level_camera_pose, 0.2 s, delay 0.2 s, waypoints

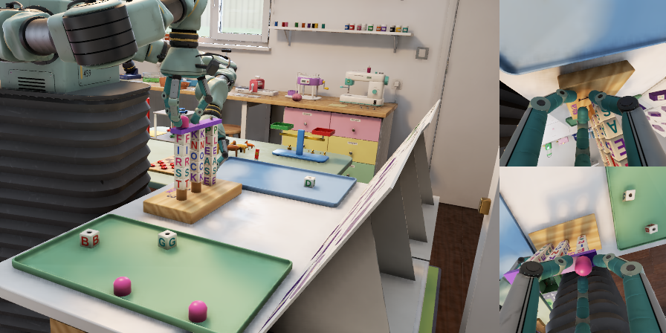R -137 179 968, -1 100 0, -95 -1 -31, 36, tips 0 -25 146, 23 13 147, -22 13 147. L -99 342 1130, 0 79 -62, 100 0 0, 22, tips 0 19 147, 16 -10 147, -16 -9 147. Base. Camera 395, 2 28 96, 100 -5 0
R466545492499600500405499469036t500500500i500500500m500500500 L475586533500579438600500500022t500500500i500500500m500500500 B500500500

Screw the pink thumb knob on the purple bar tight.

R466545492500600500417500444035 L475586533500579438600500500024i502499501
